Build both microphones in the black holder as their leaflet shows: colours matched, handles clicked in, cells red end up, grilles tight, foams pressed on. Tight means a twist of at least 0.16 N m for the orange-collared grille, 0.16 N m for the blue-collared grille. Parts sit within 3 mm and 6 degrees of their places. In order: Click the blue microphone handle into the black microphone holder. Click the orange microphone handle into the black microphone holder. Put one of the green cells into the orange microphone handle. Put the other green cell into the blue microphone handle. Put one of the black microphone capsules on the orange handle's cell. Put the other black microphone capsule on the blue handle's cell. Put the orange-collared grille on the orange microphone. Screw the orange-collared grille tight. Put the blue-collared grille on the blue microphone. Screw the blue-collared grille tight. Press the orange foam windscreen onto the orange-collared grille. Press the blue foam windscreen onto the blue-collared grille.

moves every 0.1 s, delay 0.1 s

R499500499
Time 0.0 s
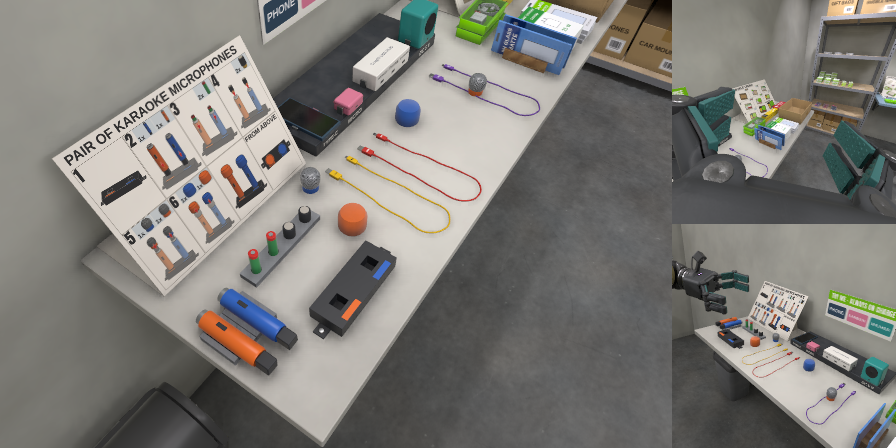C553 R637595434513510599596523485112e748577399

R494502497499498500500
R484507492496496500494
R474512487494494500500
R465515484492492499495
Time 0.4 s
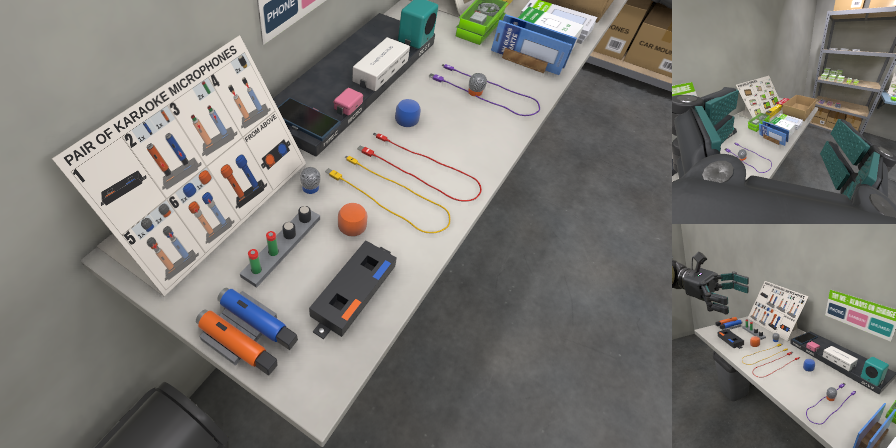C553 R633598432509514599597523488106e746576399

R458518481490490499500
R456520479489489499496
R455521478488488498500
R454521478488488498495
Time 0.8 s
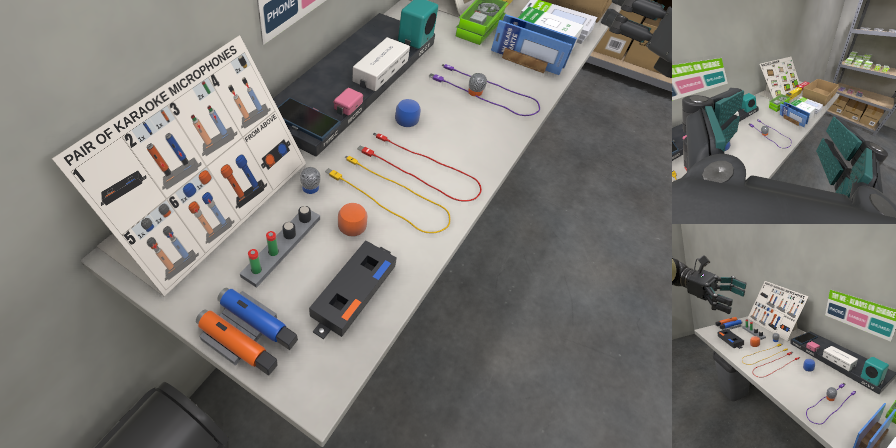C553 R615606424495528596598520499098e733569402

R454521478489489498500
R453521478488488498496
R453521478488488497500
R454521478489488497495
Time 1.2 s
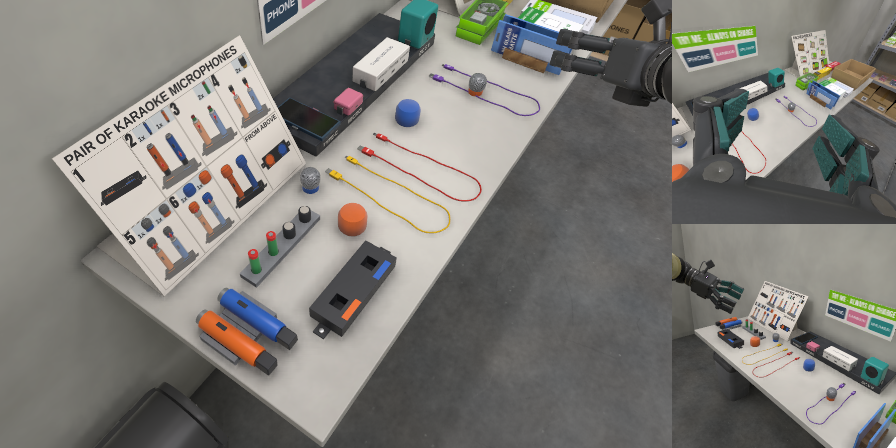C553 R596615414481544588598518512090e718563405

R454521478489488496500
R454521478489489496496
R454521477489489496500
R454520478489489496496
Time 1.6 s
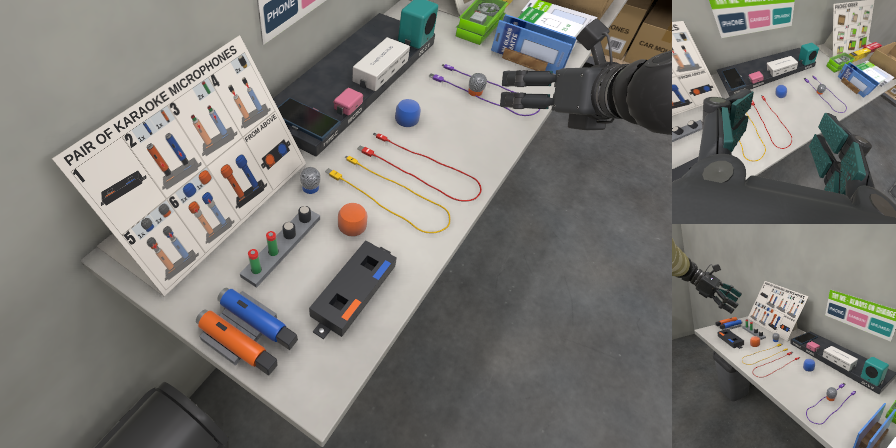C553 R576625405472559576596514525081e701560406

R455520478489489495500
R455521478489488495495e462508505
R455521478490489495500
R454521478490489495496
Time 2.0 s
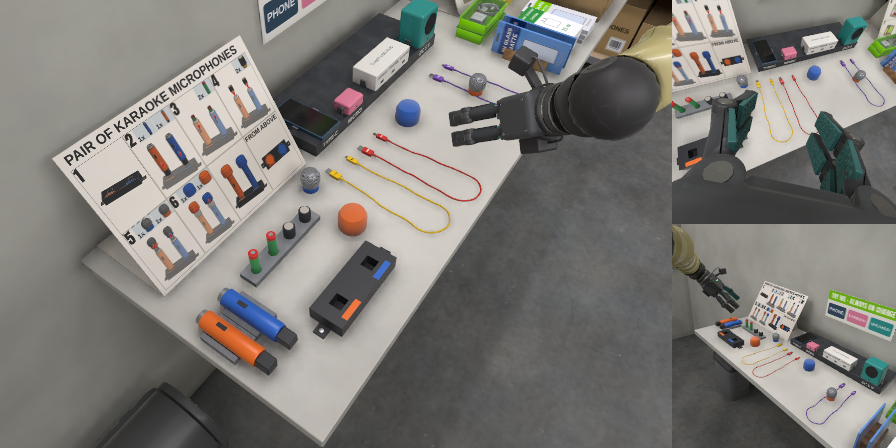C553 R554635394466573559592511539073e679561408

R454521478490489494500
R455520478490489494496
R455521478491489493500
R455520478491490493495e455515498
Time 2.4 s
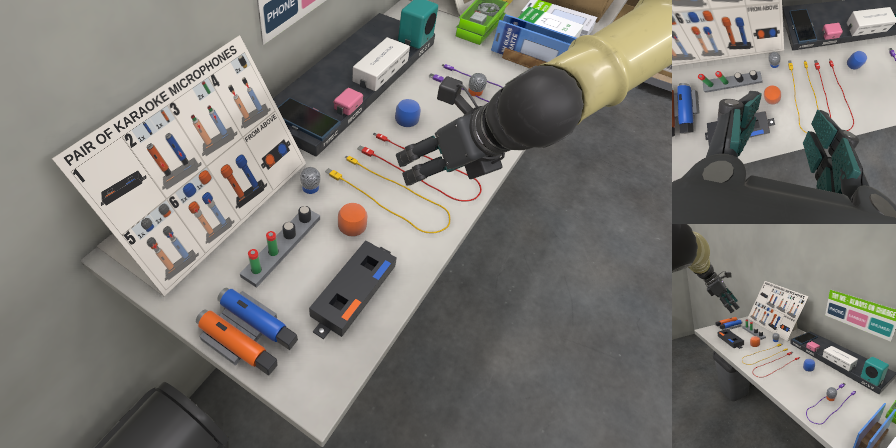C553 R537643385466583544587509549065e665563408

R455520478491490493500e455518497
R455521478492490493496e454519495
R455521478492490493500
R455521478492490492496
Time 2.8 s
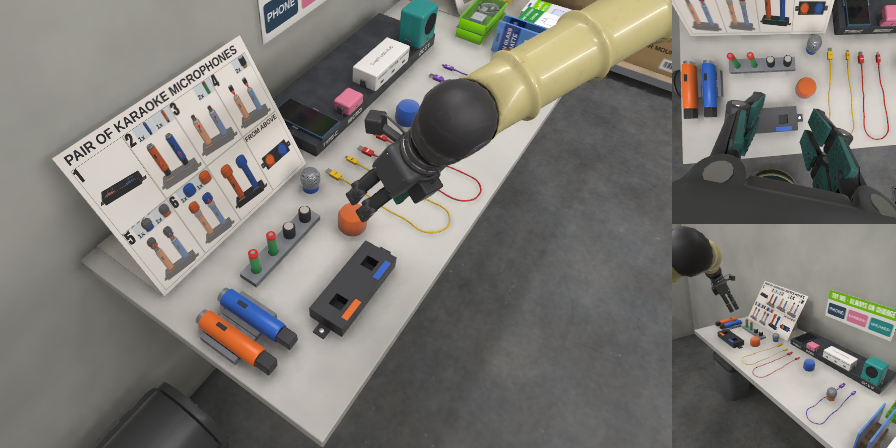C553 R518652375471591529580506560056e644570405

R455520479492490492500
R455521479493490492495
R455521479494490492500
R455520478494491491496
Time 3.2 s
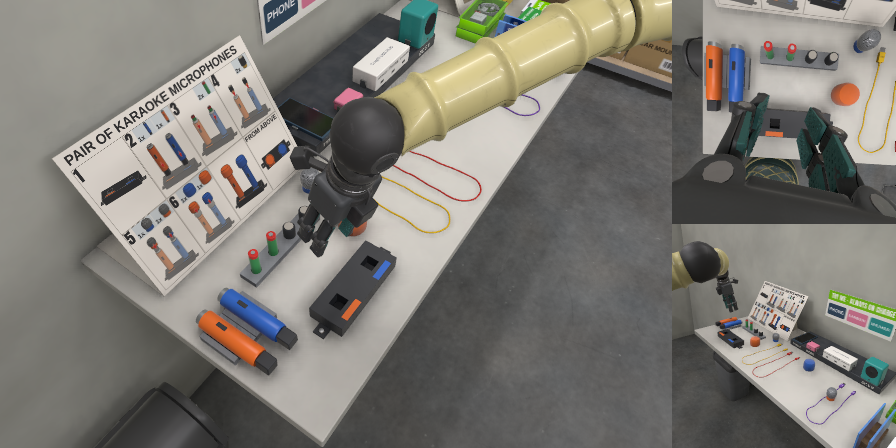C553 R499662366481597514570503571048e623580399

R456520478494491491500
R457521479494491491497
R461521481495492492500
R467520484497493494500
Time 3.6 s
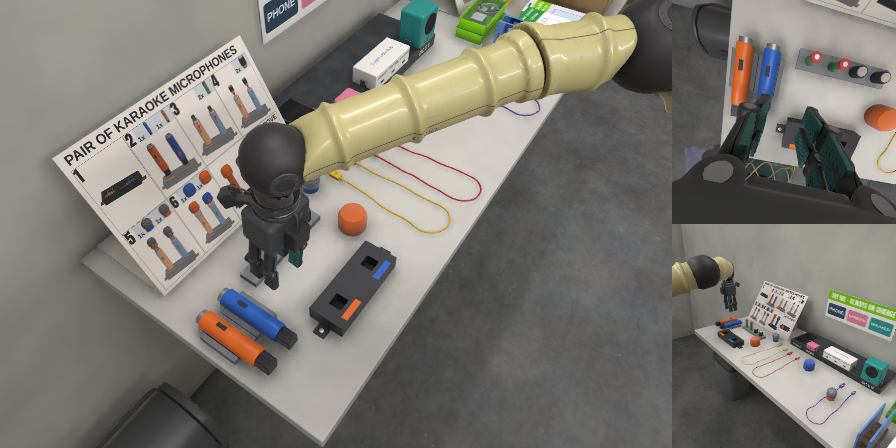C553 R480670356495600503561501580041e600592387

R478519489498496496500
R490517495499498498500
R497513500
hold
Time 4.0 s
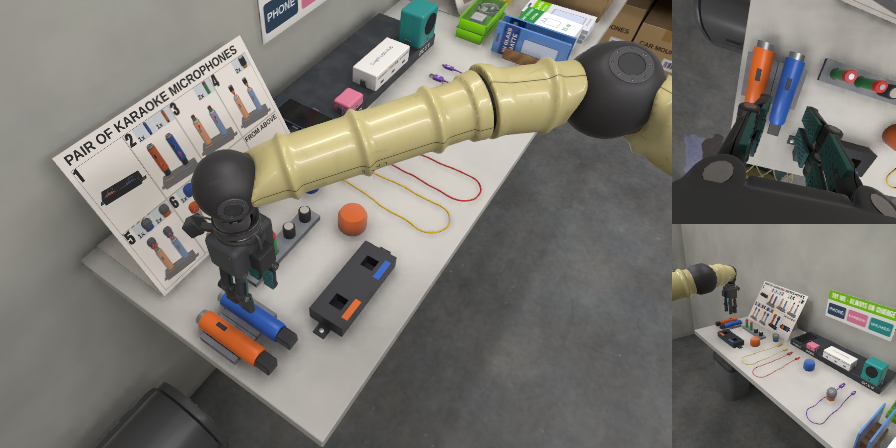C553 R472679352501600499556500583041e587602377

hold
hold
R500501500
R496508502
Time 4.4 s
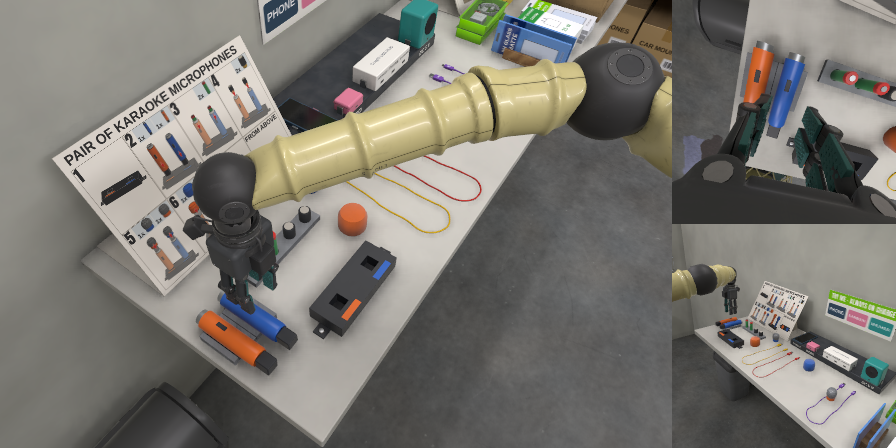C553 R471679352500600500556500583041e587602377

R493517503
R494526502
R498532501
R500532500
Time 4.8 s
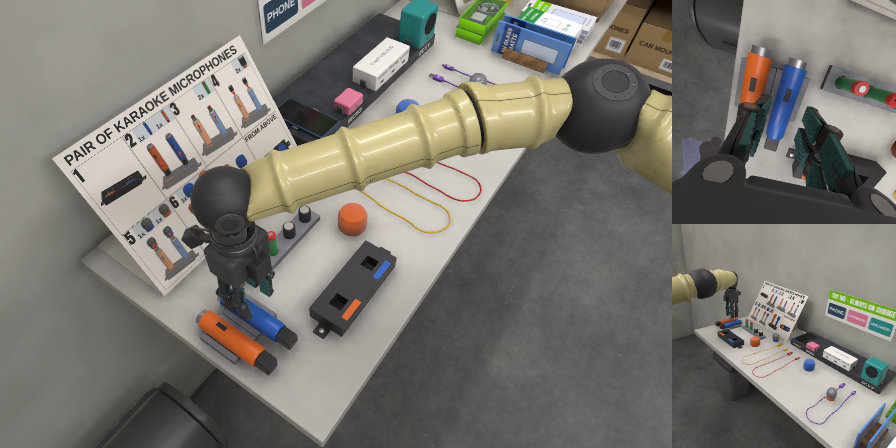C553 R469690353501600500556500583041e585609376

R500529500
R500522500
R500516499
R500507500
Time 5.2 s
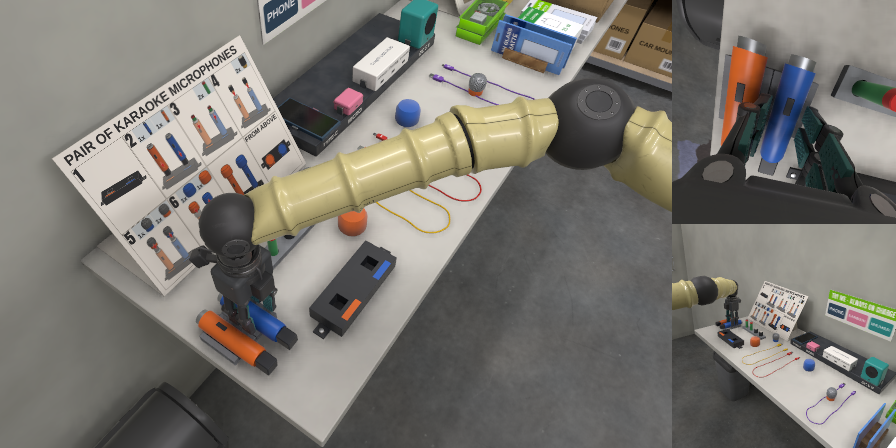C553 R469700353500600500556500583041e584614376

hold
hold
hold
R500500500500501501460
hold
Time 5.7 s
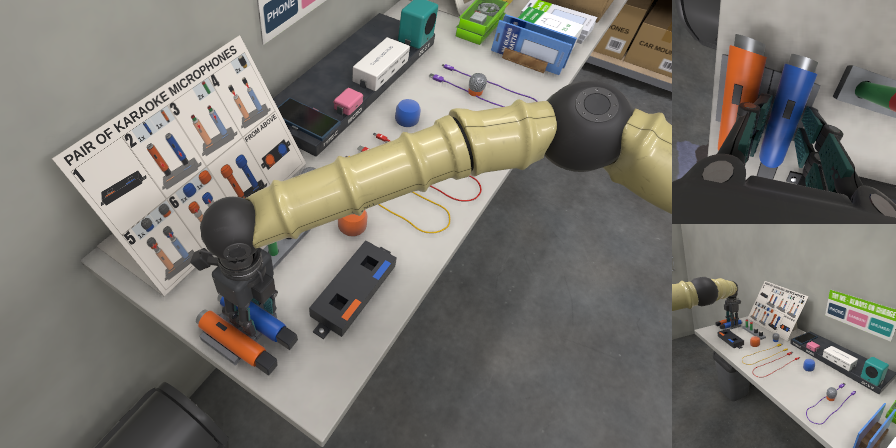C553 R469701353500600500556500583039e584615376

R501500500500500500500
hold
hold
hold
R500488500501500500500
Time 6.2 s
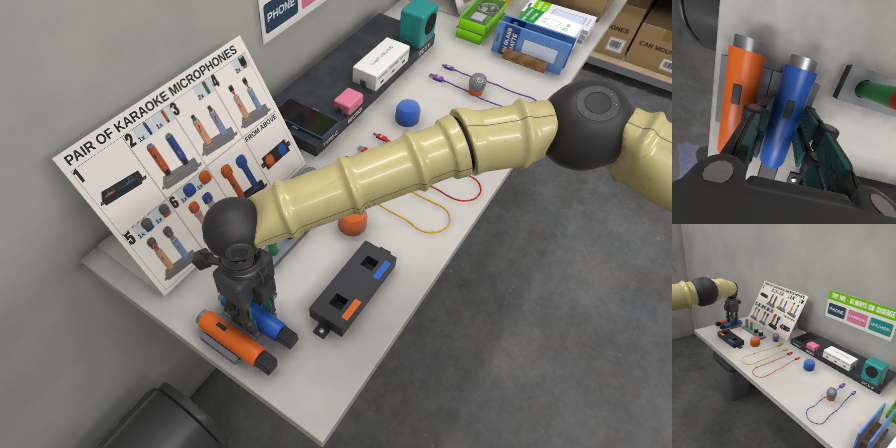C553 R469701353500600500556500583034e584615376

R501476500501500502500
R505467502504499506500
R510466504507499511500e523469520
R512468505509499514500e528466522
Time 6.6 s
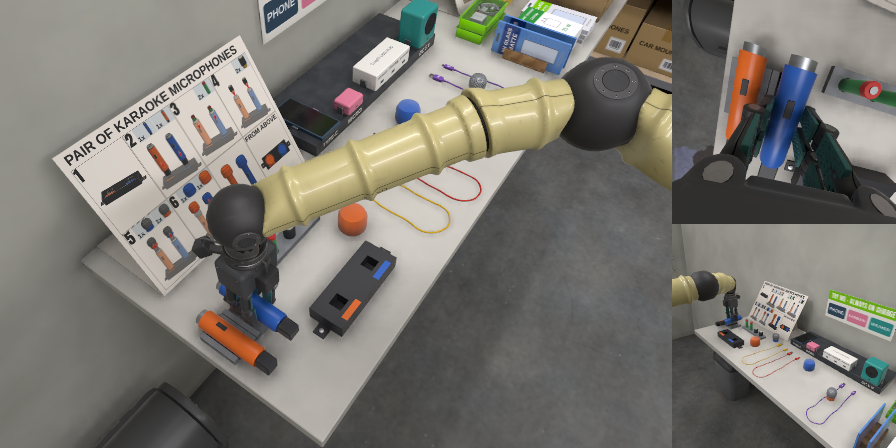C553 R471691354493600505556500583034e587608379

R514473506510499515500e529466520
R516478507510499515500
R519483507510499515500
R522486508510499515500
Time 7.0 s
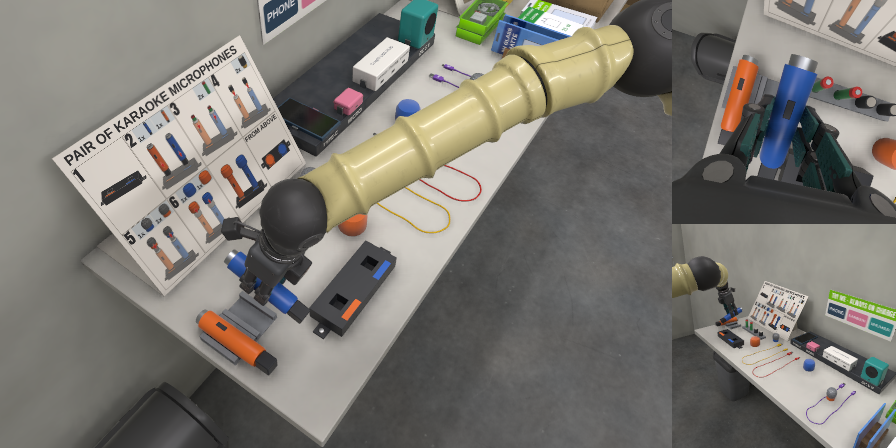C553 R478679357467592521554500584034e603590389

R523490509510499515500
R524493510510500515500
R525495510510500515500e528490516
R527496510510499516500
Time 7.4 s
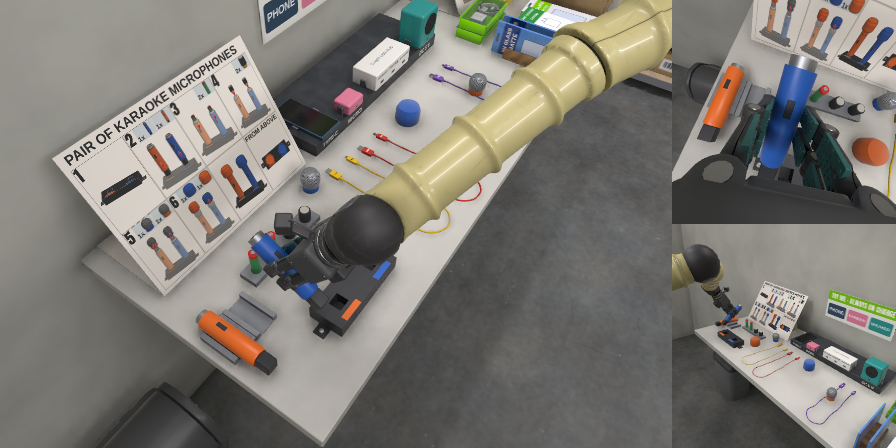C553 R487676361449580532554500584034e612583394

R527497511510499516500
R528498511510499516500
R528499511511499516500
R528499511511499516500
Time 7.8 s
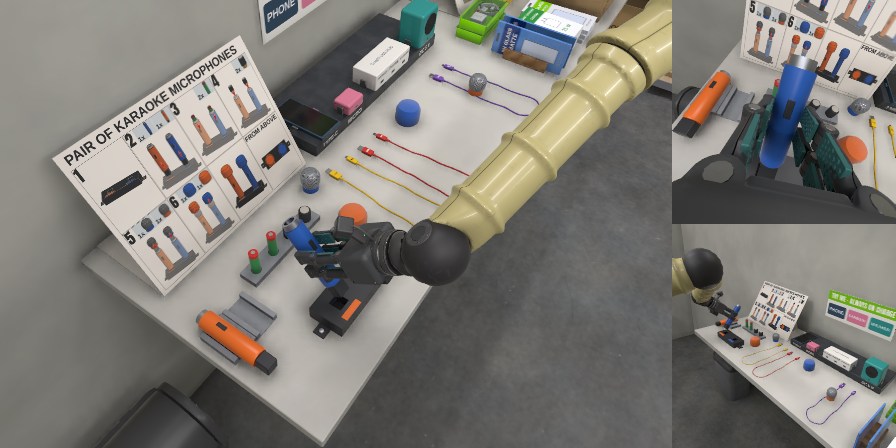C553 R501675367429557543552500585034e627585404

R527499511510500516500
R527499511510500516500
R527499512511499516500
R528499512511499517500
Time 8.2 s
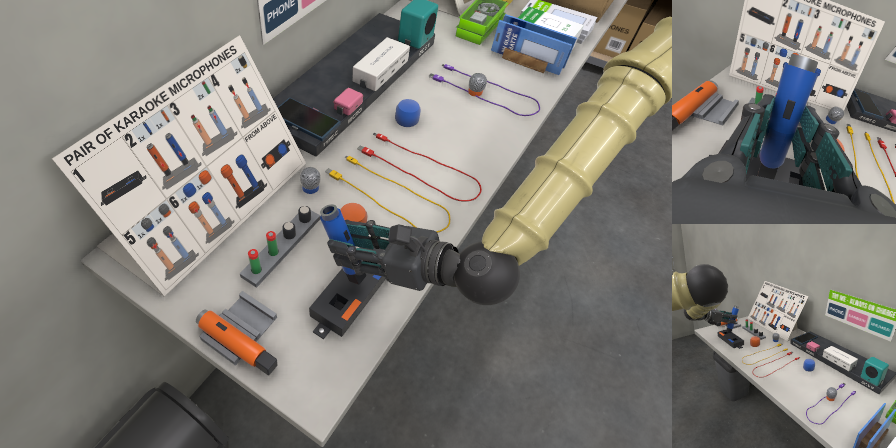C553 R512674370419535548551500586034e635593410

R528500511510500517500
R525500510509500515500
R521501509508500512500
R514504506506500509500e506516504
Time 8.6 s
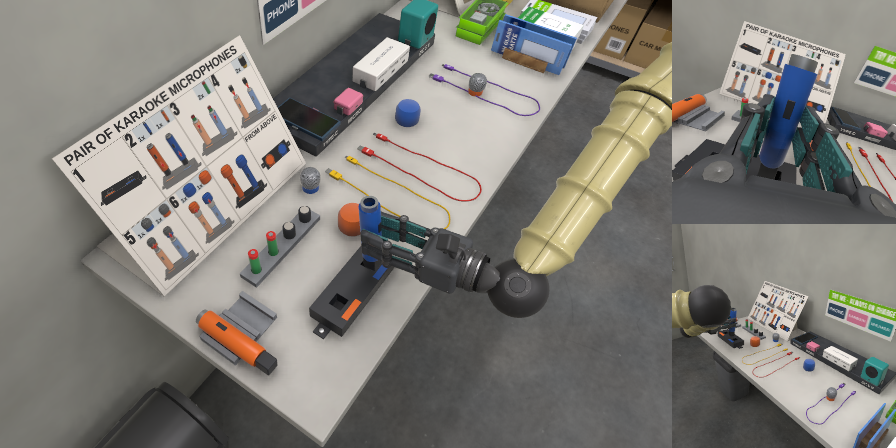C553 R523674375414509549550501587034e645604417

R508509504504500506500e502513503
R503507502e500509501
Re499502500
hold
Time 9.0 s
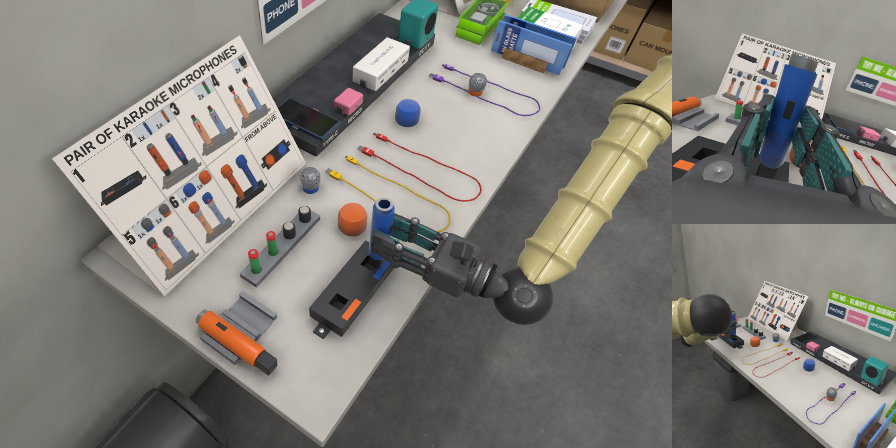C553 R527676376413500550550500587034e647609418

hold
R494503502500501500500
R490506505
R491508504500501501500
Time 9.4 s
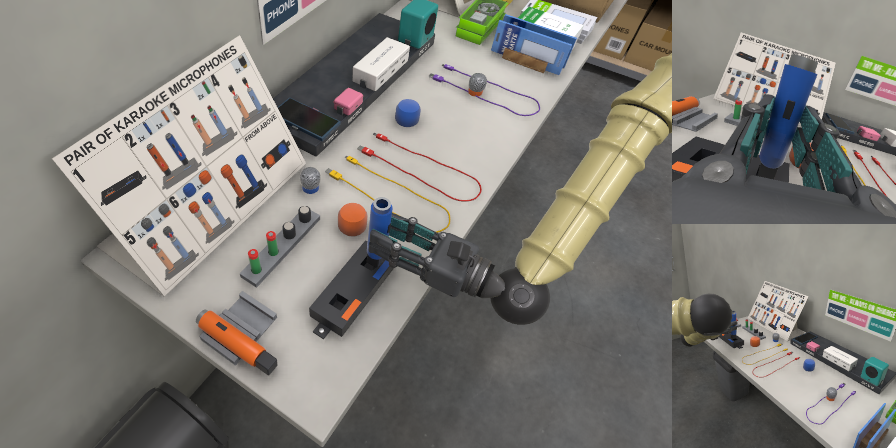C553 R525677377414500550550500586034e646609418

R496508502
R499508500
R500507499
hold
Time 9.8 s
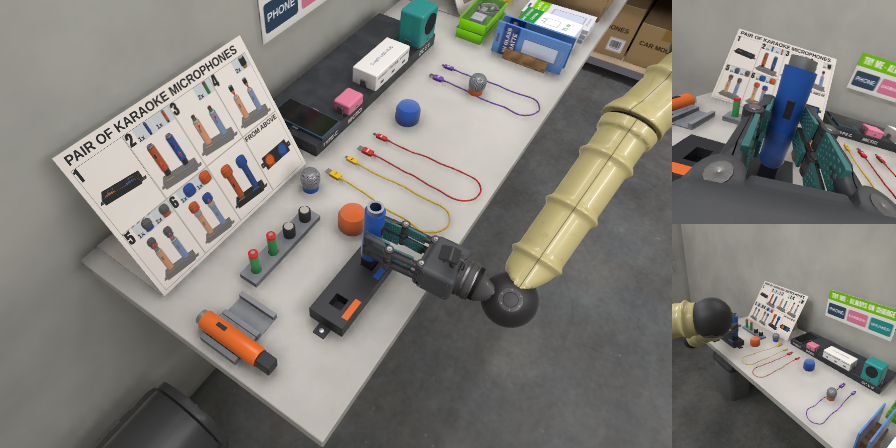C553 R523681378414499551551501586034e644613418

R499501500
hold
hold
R500506500
R500513500
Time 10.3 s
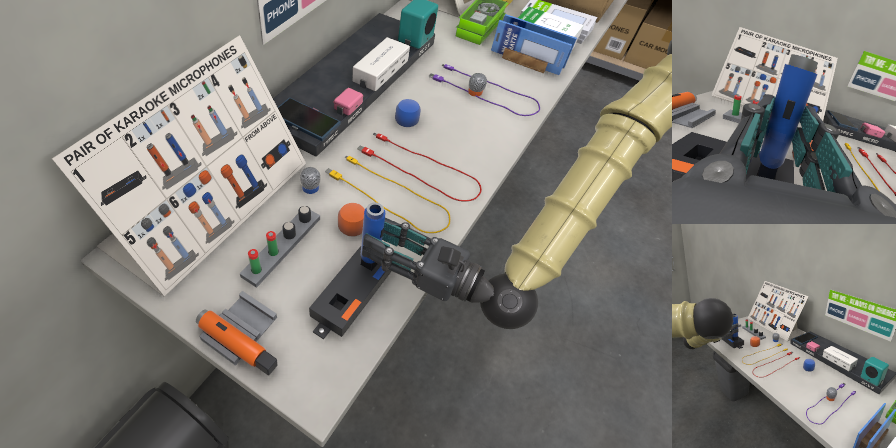C553 R523681378414500551551501586034e644613418

R500514500
R499511500
R499506499
hold
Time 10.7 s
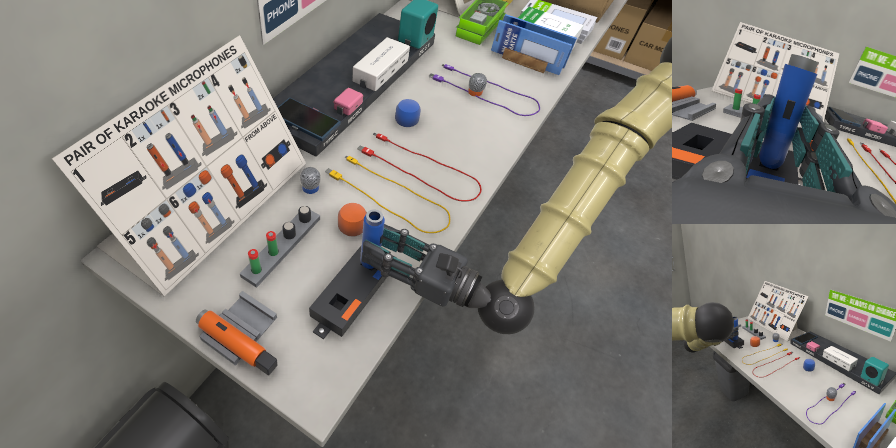C553 R523686378414499551551500586034e642617417

hold
R500502501499500499521
R500501501
hold
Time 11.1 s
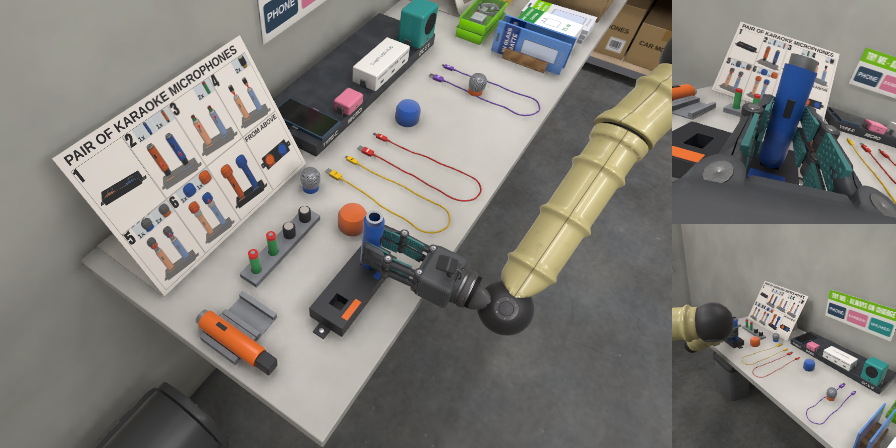C553 R523686378414500551551500586052e642617417

R500498499
hold
hold
hold
R500500500
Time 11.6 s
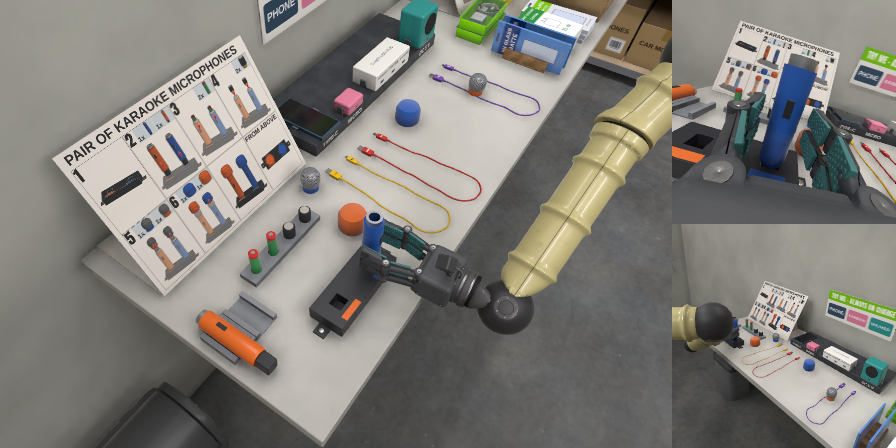C553 R523686378414500551551500586055e642616417

hold
hold
R509498494
R519495488
R522484483498500497500
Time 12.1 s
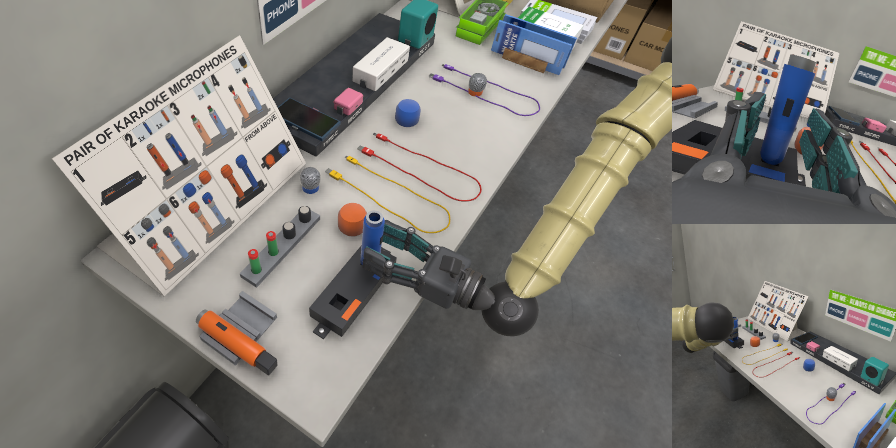C553 R526686376414500551551500586056e643616418

R517473482496500493496e509471499
R502462486494501489500
R488453490492501486495
R482450492490501484500
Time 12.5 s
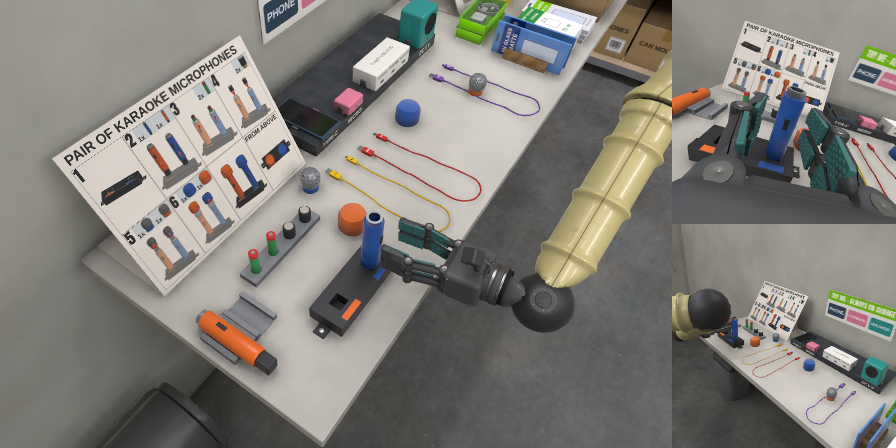C553 R529670370416517551552500586048e648599417

R482450492490501484500
R481452492490500484500
R479458491490500484495
R478467491490501484500
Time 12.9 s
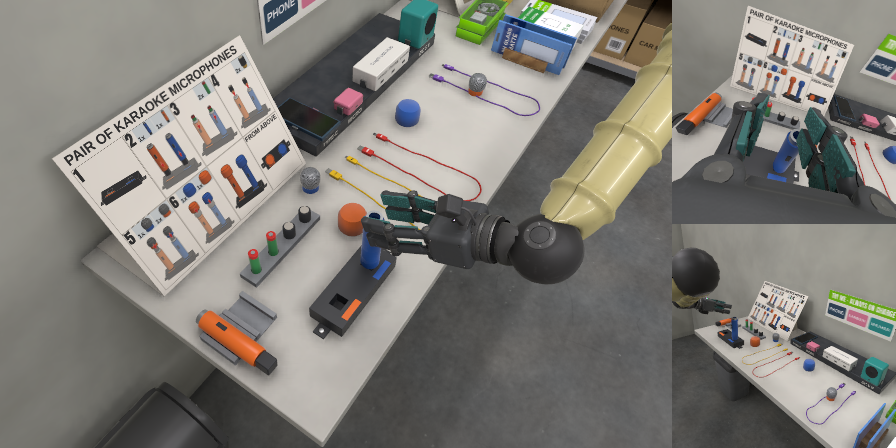C553 R522652367422540548552500585045e649581412

R476476490490501484500
R473487489489501484500
R471497488489501484500
R468508487489500484500
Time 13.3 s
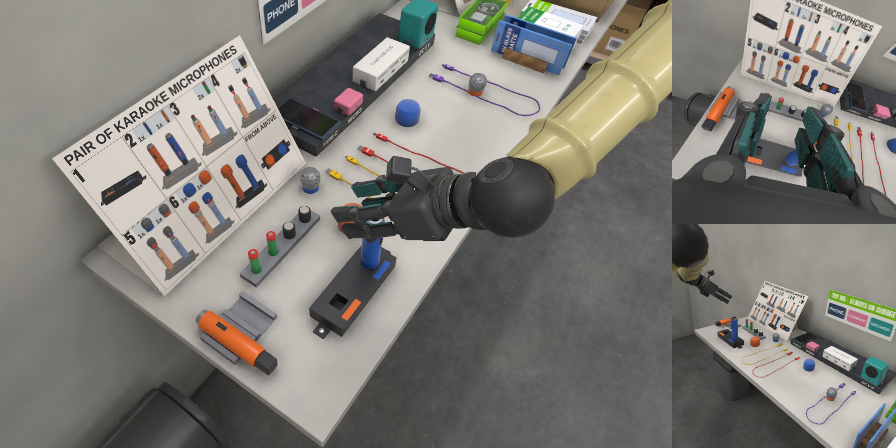C553 R511644362435564541554500584043e643565402

R466517486490500484500
R464526486490500484500
R463532485490501485500
R463535485490501485500
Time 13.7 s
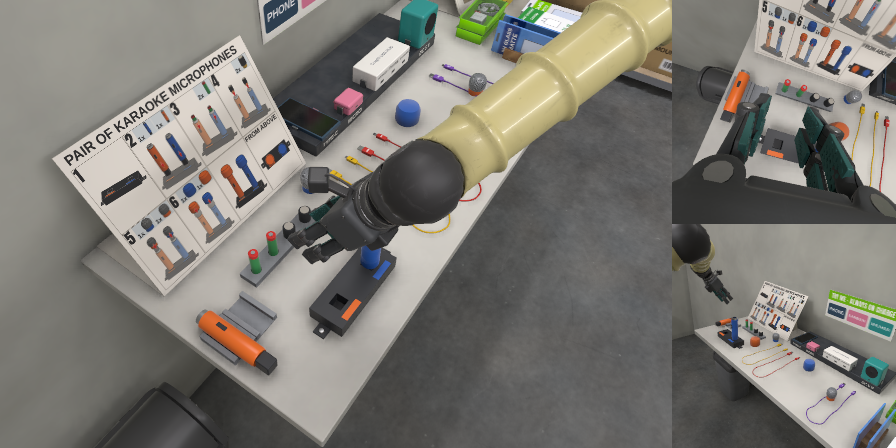C553 R494654355456585528554500584043e620569392

R463536485490501485500
R463536485490500485500
R463536485490500486500
R463535485490501486500
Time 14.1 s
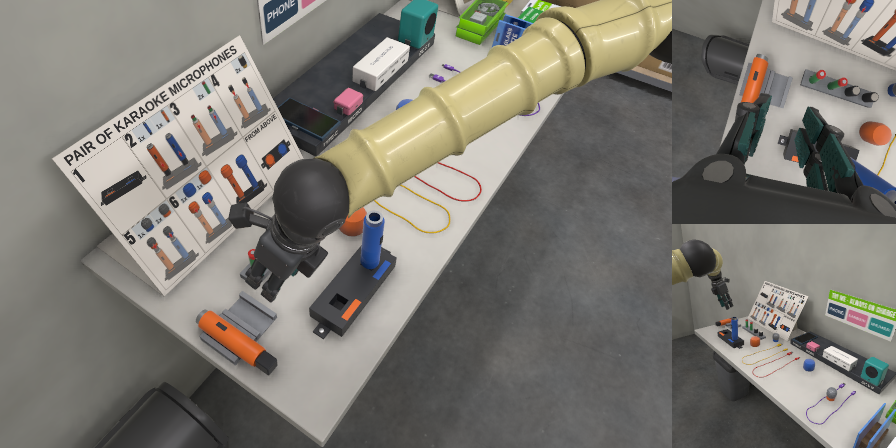C553 R480668350476596516555500584043e604580386

R464535486491501486500
R468531487492501488500
R473527489493500490500
R484522493496500494500
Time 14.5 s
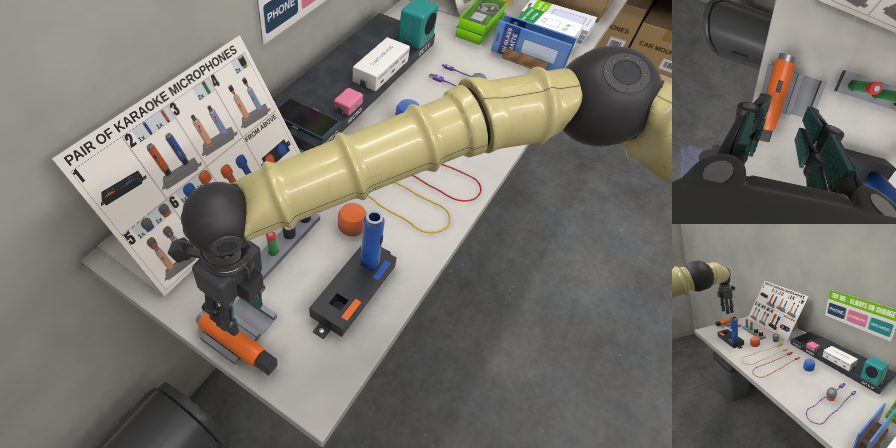C553 R463683343498600501556500583043e580604368

R493518497
R498509500500500500500
hold
hold
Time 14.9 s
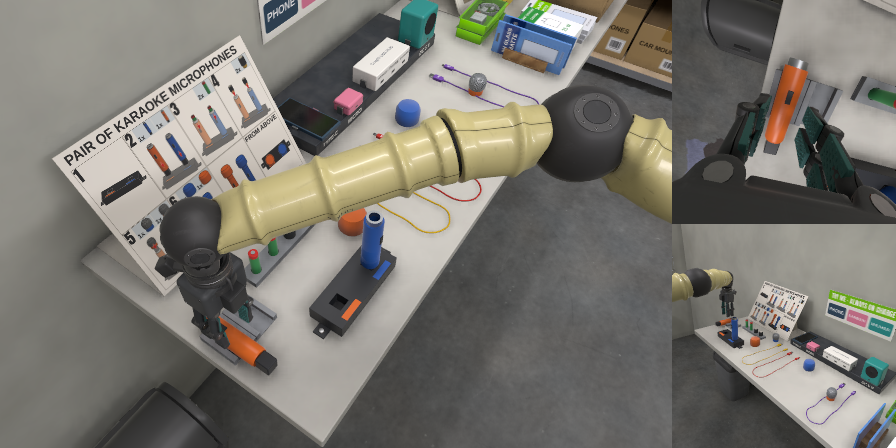C553 R462688342501600499556500583043e577609365

R500508500
R500517500501501501500
R500522500
R501522500
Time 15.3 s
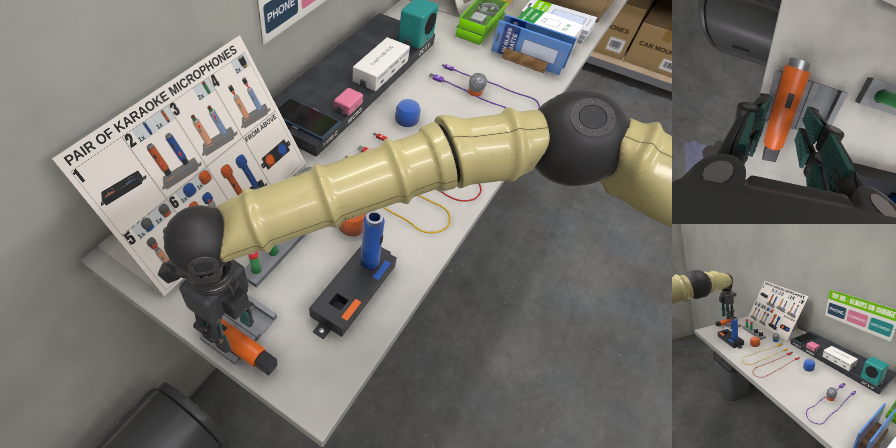C553 R461694342500600500556500583043e577612365

R501519499
R500514500
R500507500
hold
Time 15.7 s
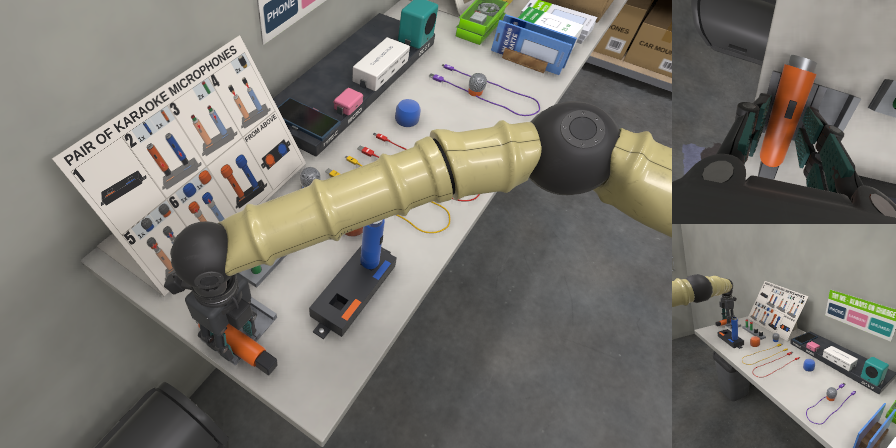C553 R462701342500600500556500583043e576615365

hold
hold
R500499500500500500460
R500499500500500500460
R500500500500500500460
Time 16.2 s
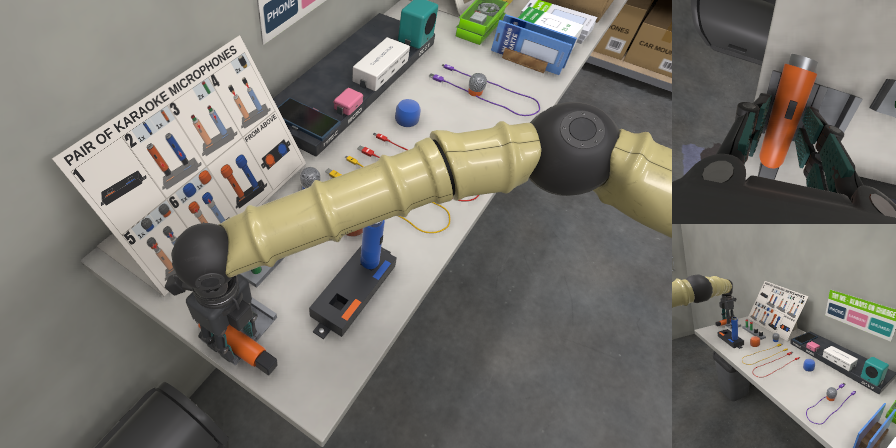C553 R462701342500600500556500583042e576615365

R500500500500500500490
R500500500500500500490
R500500500500500500490
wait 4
R501489500
R501477500501500502500
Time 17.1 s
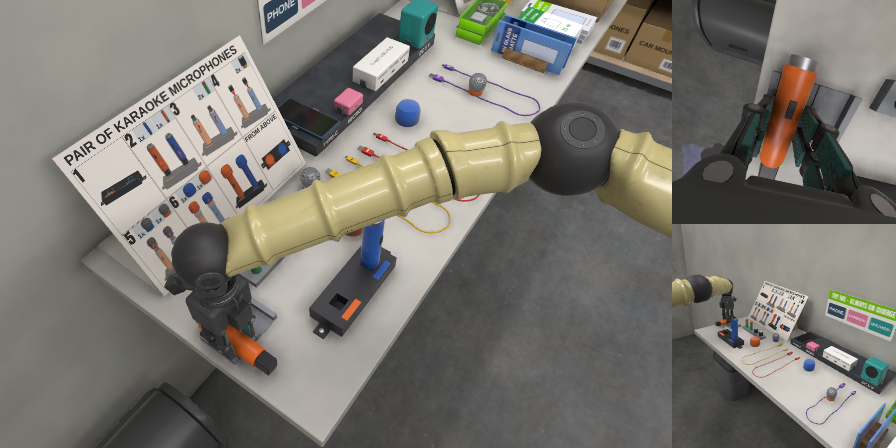C553 R462700342500600500556500583034e577614366

R504468501505500507500
R508467503508501511500
R510470503509501513500
R511474503510501514500
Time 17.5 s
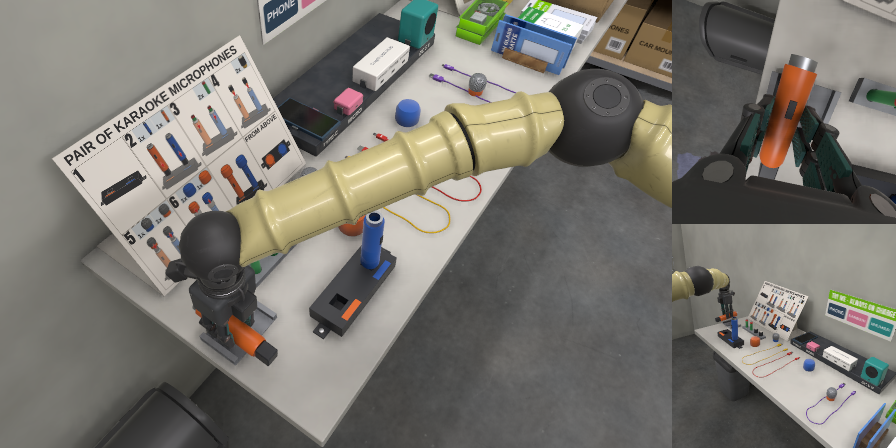C553 R463689343490599507557500582034e582604370

R513479503510501515500
R515483503511500515500e523466512
R518486504511500515500
R520489505510501515500
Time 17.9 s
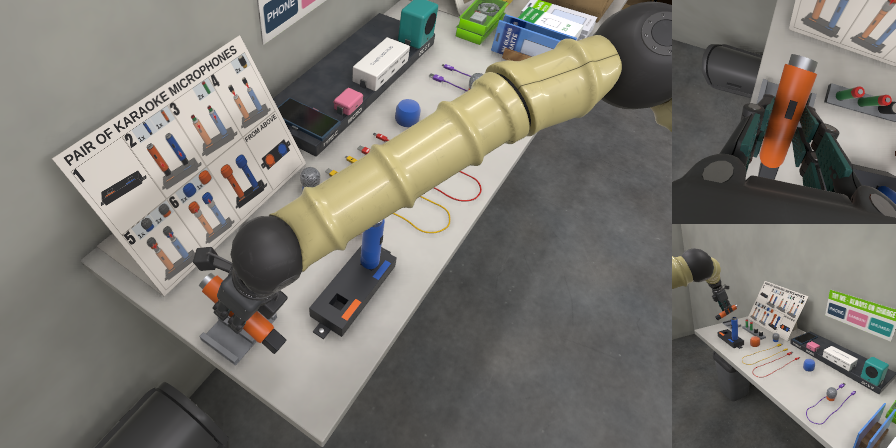C553 R470679345465590525558500582034e594584377

R521492505511501515500
R522494505511501514500
R523496505511501514500
R524497506511501514500
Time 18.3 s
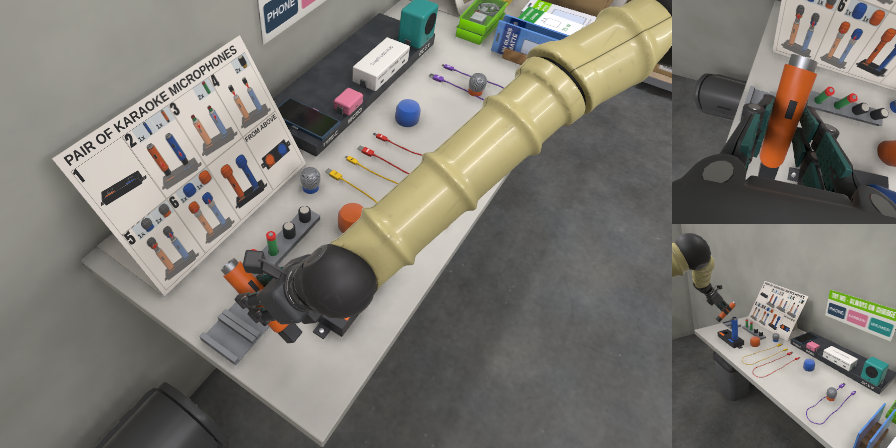C553 R478676347448577537559500581034e599575379

R525498506511501515500
R525498505512501515500
R525499506512501515500
R525499506512501515500
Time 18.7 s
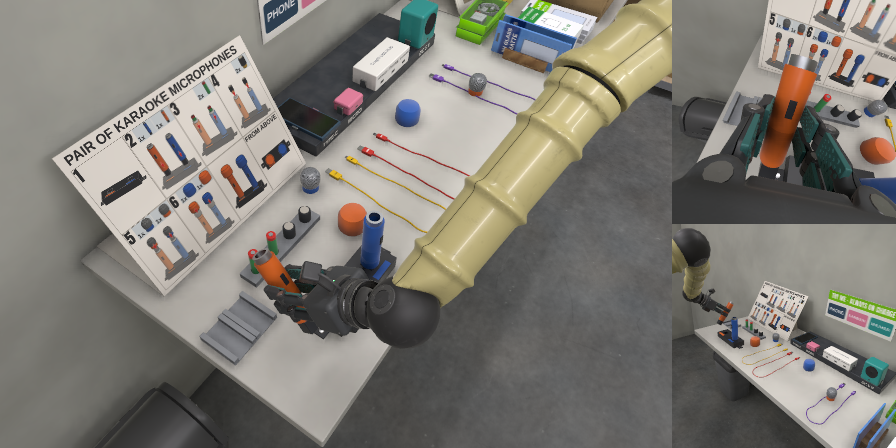C553 R490675350432554550559500580034e604573382

R526499506512501515500
R526499505512501515500
R525500505512501515500
R524500506512502515500
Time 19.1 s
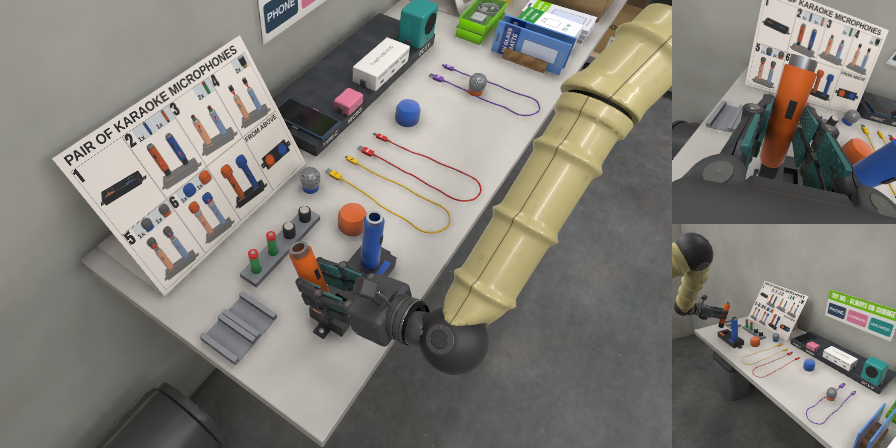C553 R500674352424531557560500580034e605576384

R522499506511502514500
R520500504510501512500
R513505503507501508500
R508509502504501505500
